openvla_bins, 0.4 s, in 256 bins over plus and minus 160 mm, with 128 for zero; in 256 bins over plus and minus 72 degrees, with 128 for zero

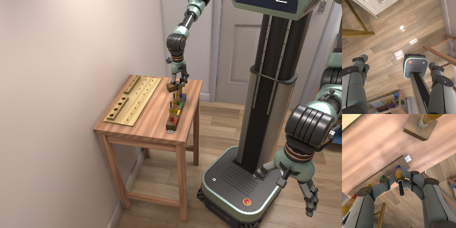R 46 -152 1314, 10 75 66, 69 -52 49, 13, tips 0 -16 145, 12 13 146, -12 15 146. L 292 200 661, 6 76 65, -72 -42 56, 126, tips 0 75 145, 12 -74 147, -12 -74 147. Base. Camera 850, -6 -76 -65

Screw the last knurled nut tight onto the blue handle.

128 127 128 133 185 177 0 128 146 117 128 115 121 128 114 121 128 128 128 128 128 128 255 128 128 128 128 128 128 128 128 128 128 128 128
